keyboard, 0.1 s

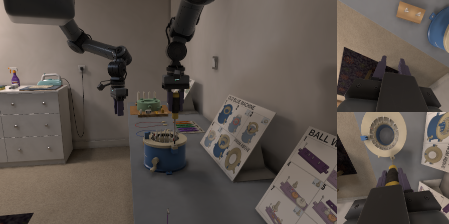R 27 201 926, 0 100 0, 97 0 22, 30. L -239 282 1181, 1 100 0, 48 -1 -88, 36. Base. Camera 473, 0 23 97, 100 -1 0

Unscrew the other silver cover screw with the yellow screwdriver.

R> s1 e11 x30
